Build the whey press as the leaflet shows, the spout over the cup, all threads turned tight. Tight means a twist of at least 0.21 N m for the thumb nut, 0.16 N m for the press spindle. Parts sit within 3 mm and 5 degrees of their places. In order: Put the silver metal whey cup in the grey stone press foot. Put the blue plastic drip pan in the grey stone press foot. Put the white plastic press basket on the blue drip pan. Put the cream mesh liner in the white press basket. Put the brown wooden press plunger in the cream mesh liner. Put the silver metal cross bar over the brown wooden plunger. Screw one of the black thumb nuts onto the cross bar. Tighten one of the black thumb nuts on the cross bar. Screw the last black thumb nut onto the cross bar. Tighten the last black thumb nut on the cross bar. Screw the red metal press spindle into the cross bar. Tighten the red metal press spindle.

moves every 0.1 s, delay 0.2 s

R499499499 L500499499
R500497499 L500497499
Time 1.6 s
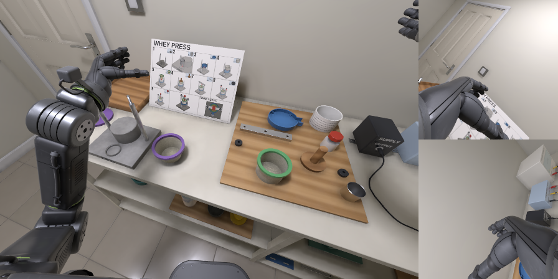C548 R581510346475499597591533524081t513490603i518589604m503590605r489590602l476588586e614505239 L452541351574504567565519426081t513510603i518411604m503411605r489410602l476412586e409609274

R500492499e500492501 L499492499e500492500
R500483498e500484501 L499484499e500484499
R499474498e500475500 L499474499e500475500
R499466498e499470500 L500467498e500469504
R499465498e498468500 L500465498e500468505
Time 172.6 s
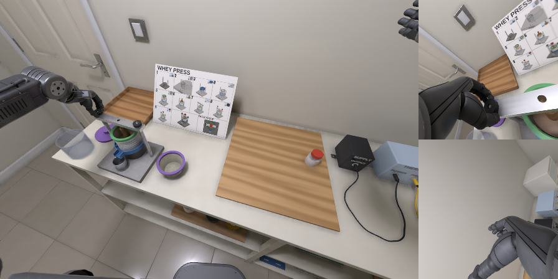C549 R581511346475500597591533524081t513490603i518589604m503590605r489590602l476588586e614506238 L391599374500600500511500401026t513480605i521442606m506442606r492464547l482465543e379549277

L514499489t500510500i499492499m500492499r500501504l501502502
L520500486i498491499m500492498r500501503l501503503
L521499482t499506500i499492499m500495498r500502503l500501504
L514499477i500497500m500500499r500501504l500501503
L503499474i500501500m500505499l500500503
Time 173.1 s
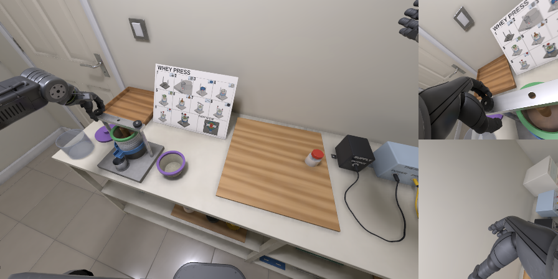C549 R581511345475500597591533524081t513490603i518589604m503590605r489590602l476588586e614506238 L394599371500600500511500401048t513489604i520431605m505426605r492465550l482467545e378549274

L491499476m500509500r500500503l501501502
L480500480m498512500l500500501
L472500487m497514500r500500502l500500501
L467500496m495513500r500500501
L468502509m496505500l500500501
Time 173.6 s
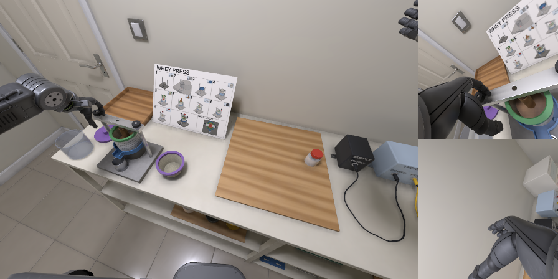C548 R581511345475500597591533524081t513490603i518589604m503590605r489590602l476588586e613506238 L394598363500600500509500400052t512492604i520430605m510426604r492466554l482468549e373550266

L478502519m498500501
L492501524i500497501m499496501
L506500523i501495501m500495501
Re499500500 L516499517i501495500e509497518
L521498510i502496500e507496513
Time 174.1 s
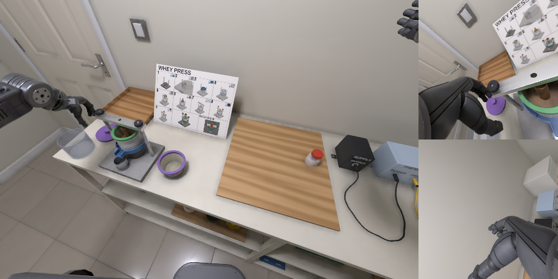C548 R581511346475500597592533524081t513490603i518589604m503590605r489590602l476588586e615506239 L386599367500600499511499401048t512492604i519432605m505432605r492466555l482468550e376550271

L524498504
L525498500i503501500
L523498493i501503500
L522499486
L514499479i499502500m501505499
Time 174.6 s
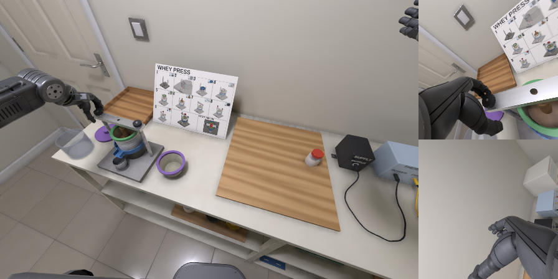C548 R581510346475500597591533524081t513490603i518589604m503590605r489590602l476588586e614505238 L393599371500600500511500401053t512492604i521427605m504426606r492466555l482468550e378549274

L504499474m501508499
L491499475m500511499
L480499479m499513499
L472499488m498512499
L468501497m495507499
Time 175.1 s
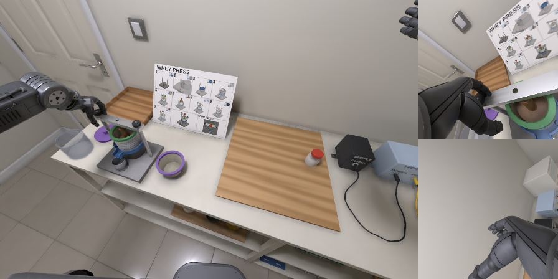C549 R581510345475500597591533524081t513490603i518589604m503590605r489590602l476588586e613505238 L396598364500600500510500400052t512492604i520429605m509426605r492466555l482468550e374549267

L472502509
L480502518m498499501
L492501523m500495501
L504501523i500493500m501494501
L515500518i501491500
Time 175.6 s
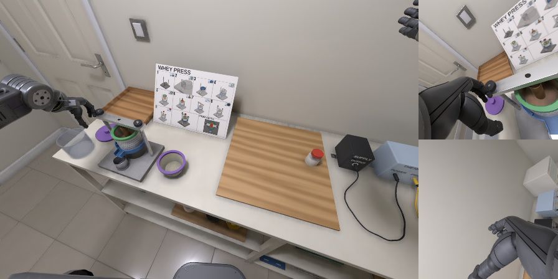C548 R581510346475499597591533524081t513490603i518589604m503590605r489590602l476588586e614505240 L386598365500600500511500401044t512492604i519436605m505435605r492466555l482468550e375550270

L521499512i502491500
L525498505i502494500
L526498500i502499500
L523498492i501502500e501497500
L521499486i500504500e498496495
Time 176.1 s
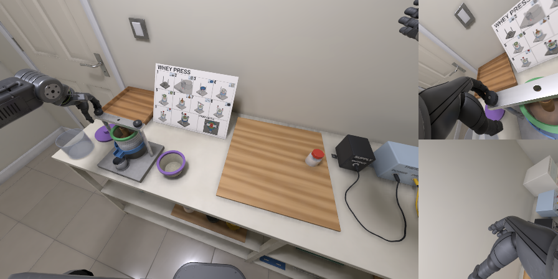C549 R581510346475500597591533524081t513490603i518589604m503590605r489590602l476588586e614505238 L391599371500600499511499401053t512492604i520425605m505428605r492466555l482468550e378550274

L512499479m500505500
L503499474m500508499
L491499475i500501500m499510499
L480500479m498512499
L472500488m497511499
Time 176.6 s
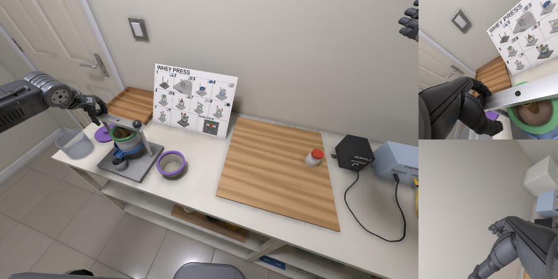C549 R581511346475500597591533524081t513490603i518589604m503590605r489590602l476588586e614506238 L397599366500600500510500401054t512492604i520429605m507422606r492466555l482468550e376549271

L468501497
L471502510m498501500
L479501519m499498501
L492501523m500495501
L505500523i500492501
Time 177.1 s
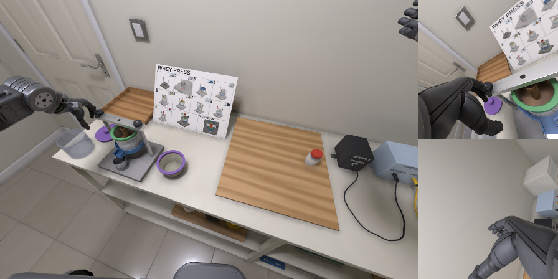C548 R581510346475499597591533524081t513490603i518589604m503590605r489590602l476588586e614505240 L388599364500600500510500401045t512492604i520435605m505435604r492466555l482468550e375550269

L515500518i501491500m500496500
L520500511i502492500m500498500
L518499504i502495500
L512498500i502499500
Li501502500
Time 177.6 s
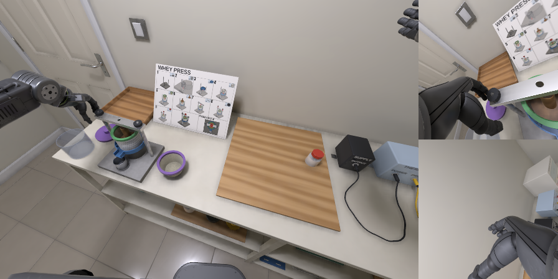C548 R581510346475500597592533524081t513490603i518589604m503590605r489590602l476588586e614505239 L389600370500600499511499401052t512492604i519426605m505430605r492466555l482468550e378550273

Li500504500
L501499499m501502500
Li499503500
L502499498i499503500m501503500
L507499498i499503500
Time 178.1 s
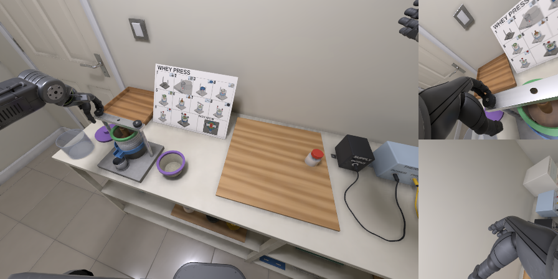C548 R581510346475500597591533524081t513490603i518589604m503590605r489590602l476588586e614506239 L391599371500600500511500401052t512492604i520427605m505428605r492466555l482468550e378550274

L513499497i500504500
L519499492i500504500
L520499486m501505499
L514499478i500501500m501507499
L503499473i500499500m500510499
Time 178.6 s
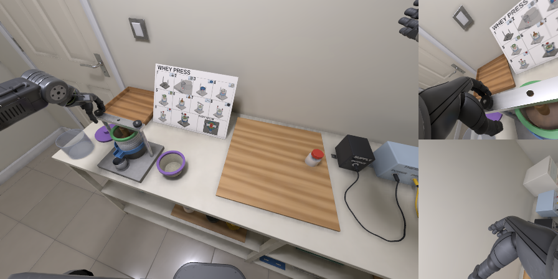C549 R581510346475500597592533524081t513490603i518589604m503590605r489590602l476588586e614506238 L394599370500600500511500401052t512492604i520431605m505424606r492466555l482468550e378550273

L491499474i500498500m499512499
L480499479m498512499
L472500489
L469502498
L473503510m498500500
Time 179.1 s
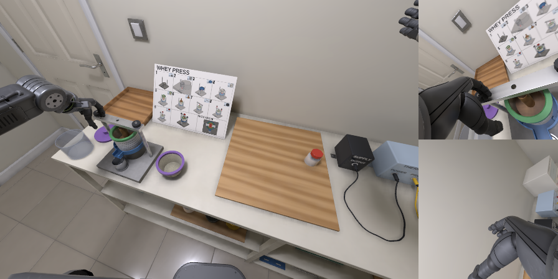C548 R581511345475499597591533524081t513490603i518589604m503590605r489590602l476588586e613506238 L395599363499600500510500400048t512492604i520430605m508433605r492466555l482468550e373550268

Re499499501 L480501518500500500500m499496501e506497514
L492500523m499494501
L504500523i501493500
L514500518i501491500m500497500
L521499512i502491500
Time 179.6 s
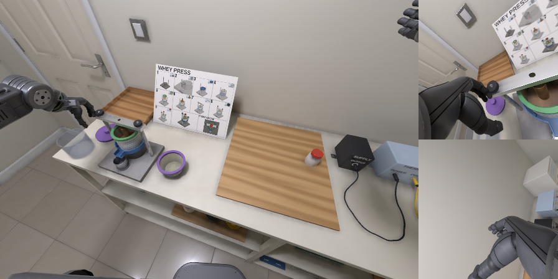C548 R581510346475500597591533524081t513490603i518589604m503590605r489590602l476588586e614505240 L386599367500600500511500401046t512492604i518435605m505432605r492466555l482468550e376549271

L525498505
L526497499i503499500
L525498493i502501500
L527498487i500503500
L529498477i499505500m507508499
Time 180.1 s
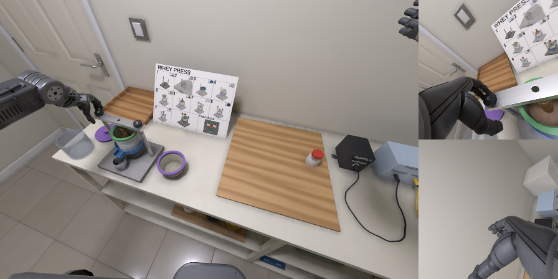C549 R581510346475500597592533524081t513490603i518589604m503590605r489590602l476588586e615505238 L391600370500600500512500401054t512492604i520425605m501426606r492466555l482468550e378549274

L526497467i498507500m510513499
L503497461i498509501m514520499
L477499464i498514501m516529499
L460501487i496517502m517537499
L458499513i495515500m513544497
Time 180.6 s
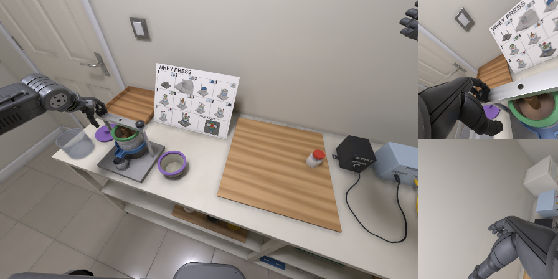C549 R582511345475500597592533523081t513490603i518589604m503590605r489590602l476588586e616506237 L397599363499600501513502401068t512492604i523418604m491406603r492466555l482468550e376549267

Re497496503 L478498528i493510500m510544494e512497531
L495499532i490501500m504543491
L508502525i494486502m500538490
L520504517i498479504
L525503511i498471506m501502499
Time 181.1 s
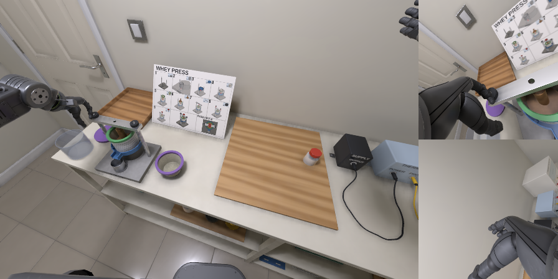C548 R581510346475499597591533524081t513490603i518589604m503590605r489590602l476588586e612505240 L384598367500600500510500401035t512492604i519454601m507436603r492466555l482468550e374549271

L528502507i498464507m502493504
L529503502i499459506m502488506
L529505496i500454504m502482508
L521505483i501462499m501482507
L513504469i501497500m500484505
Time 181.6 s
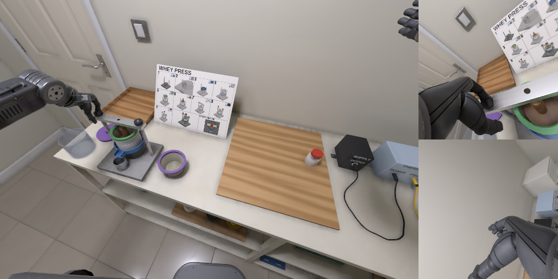C548 R581510346475499597591533524081t513490603i518589604m503590605r489590602l476588586e613505240 L394598371500600501511501401037t512492604i517438605m507447598r492466555l482468550e377549275

L488499461i501511501m499492502
L464498464i501514502m499497501
L451498492i501508501m498499501
L452500522m498499500
Re499499502 L474503539e513496533
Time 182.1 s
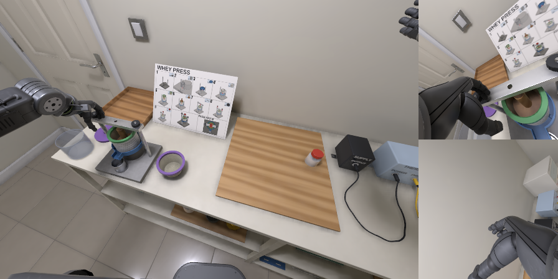C548 R581510345475500597591533524081t513490603i518589604m503590605r489590602l476588586e614505238 L395599360500600501510501401052t512492604i519426605m508430605r492466555l482468550e373550265

L499503540i500495500m499499500
L518503529i502486501
L528502517i503484500
L530499505i503490500m500501500
L526497498i501498500
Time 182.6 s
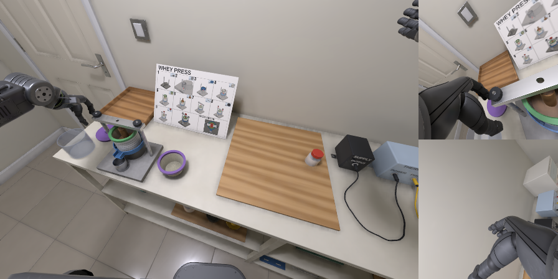C548 R581510346475500597592533524081t513490603i518589604m503590605r489590602l476588586e615505239 L387600370501600500511500401050t512492604i519430605m505429605r492466555l482468550e378549274

L522497492i500503500
L520498487
L518499477
L513500468i500502500
L491499464
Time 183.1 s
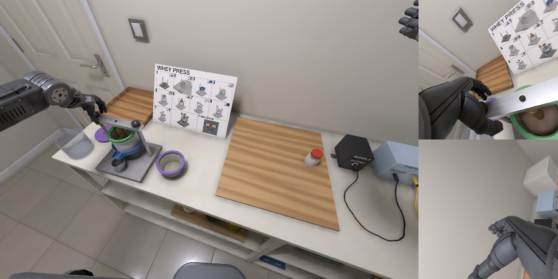C548 R581510346475499597591533524081t513490603i518589604m503590605r489590602l476588586e614505239 L396600369500600500511500401051t512492604i520428605m505430605r492466555l482468550e377549273

L466499469
L451499494
L450501521
L473503537m499497500
L498503539i499494500e516496535
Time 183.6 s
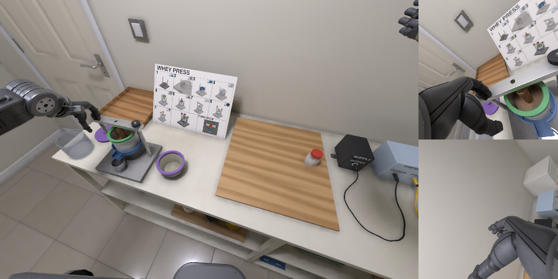C548 R581510346475499597591533524081t513490603i518589604m503590605r489590602l476588586e613505240 L388599360500600501510501401049t512492604i520430605m506432605r492466555l482468550e373550265

L517504529i500484502m500499500
L525503518i502475503
L524503511i503467504
L521505507i503464502
Li505463500
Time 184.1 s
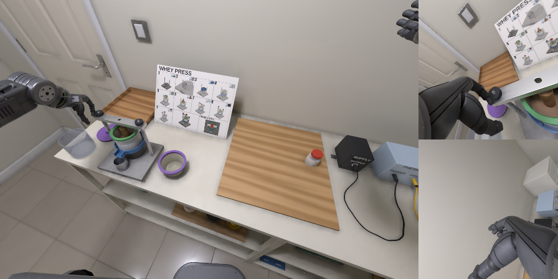C548 R581510346475499597592532524081t513490603i518589604m503590605r489590602l476588586e615506241 L387599370500600501511501401040t512492604i516450602m505429605r492466555l482468550e378549275

Li507466498
Li510475497
Li509480496
Li508480495
Li508483495
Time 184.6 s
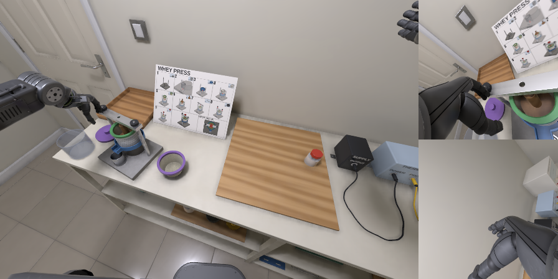C548 R582511346475499597591533524081t513490603i518589604m503590605r489590602l476588586e614506240 L391600370500600501511501401051t512492604i517427606m505430605r492466555l482468550e377549274

Li505485496
Li503487497
Li501491498
Li498496499m500495501
L498498502i497498500m500494501
